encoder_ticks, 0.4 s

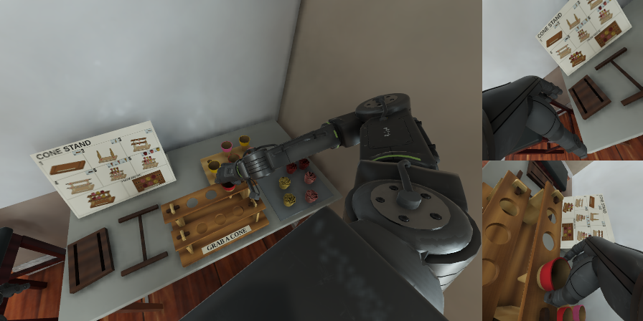R joints 69 67 -106 127 23 -40 32, 424 -201 215, 24 -20 -95, 62 78 -1, 36, tips 12 6 105, 13 72 106, 5 37 57, -8 35 51, -18 34 46. L joints -32 56 19 134 40 -64 30, 377 349 262, 0 0 -100, -100 0 0, 81, tips 13 10 103, 18 -89 104, 3 -89 105, -11 -90 102, -24 -88 86. Torso joints 931. Base. Head -34 52. Camera 115 -42 775, 51 -35 -78, -57 -82 0
2832,2813,841,3490,2307,1591,2415,36,12,6,105,13,72,106,5,37,57,-8,35,51,-18,34,46,1686,2686,2259,3569,2505,1314,2384,81,13,10,103,18,-89,104,3,-89,105,-11,-90,102,-24,-88,86,931,0,0,2048,1656,2634

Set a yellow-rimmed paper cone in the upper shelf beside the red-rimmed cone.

2842,2816,843,3493,2323,1585,2410,45,12,0,105,13,78,106,5,37,62,-8,34,54,-18,34,47,1686,2686,2259,3569,2505,1314,2384,81,13,10,103,18,-89,104,3,-89,105,-11,-90,102,-24,-88,86,931,0,0,2048,1658,2635
